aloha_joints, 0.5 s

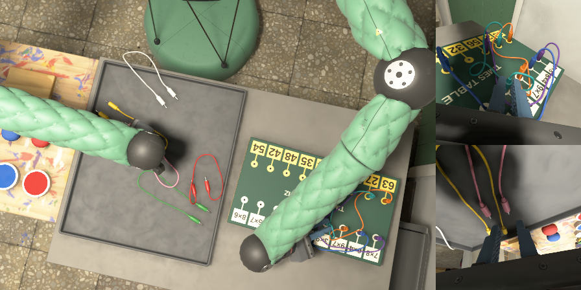R joints 103 34 -117 111 -79 99 15, 644 -173 68, -27 -45 -85, 85 -52 1, 26. L joints 102 23 -133 74 -98 115 151, 875 358 75, -28 87 -41, 95 31 1, 10. Torso joints 580. Base. Camera 801 86 1137, -13 0 -99, -1 100 0
[1.772, 0.401, -2.321, 1.297, -1.719, 2.007, 2.639, 0.09, 1.793, 0.589, -2.036, 1.943, -1.383, 1.722, 0.266, 0.23, 0.580, 0.000, 0.000, 0.000]

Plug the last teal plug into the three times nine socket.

[1.760, 0.401, -2.318, 1.288, -1.720, 1.990, 2.638, 0.00, 1.793, 0.588, -2.036, 1.938, -1.382, 1.724, 0.262, 0.23, 0.579, 0.000, 0.000, 0.000]
